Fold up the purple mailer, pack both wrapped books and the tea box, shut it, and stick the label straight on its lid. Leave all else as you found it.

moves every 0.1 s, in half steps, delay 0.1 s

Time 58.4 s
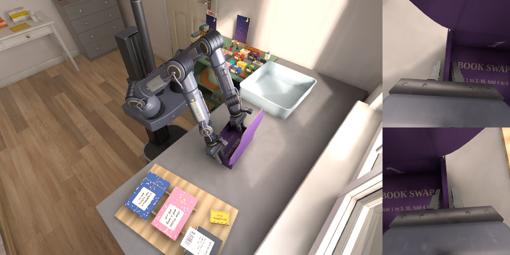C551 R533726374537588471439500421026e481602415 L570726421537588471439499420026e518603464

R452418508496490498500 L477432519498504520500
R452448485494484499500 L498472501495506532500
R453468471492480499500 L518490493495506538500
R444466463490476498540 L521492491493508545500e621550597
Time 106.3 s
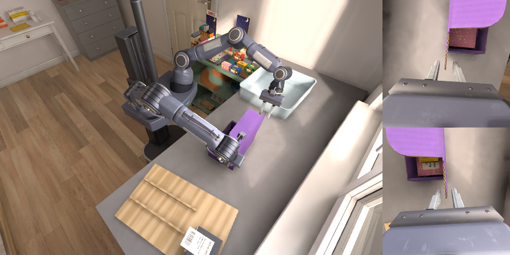C551 R541694352523593529580499440026e465617378 L594694419478593469421502562032e559624498

hold
R498498501500500500492 L498498501500500500492
hold
R498498501500500500496 L498498501500500500493
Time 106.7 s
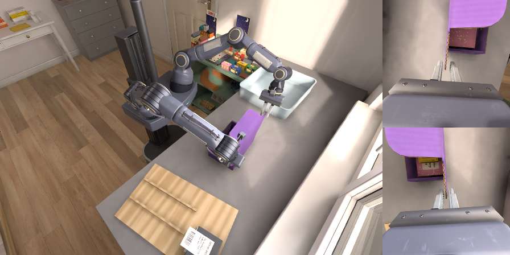C551 R541694352523593529580499440010e465616378 L594694419478593469421502562016e560624498

hold
R498498501500500500497 L498498501500500500497
hold
L498498501500502500497
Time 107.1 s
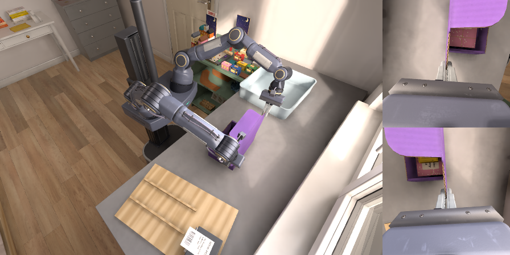C551 R541694352523593529580499440003e465617378 L594694419478593470421502562003e560624498

hold
hold
hold
Le494494492
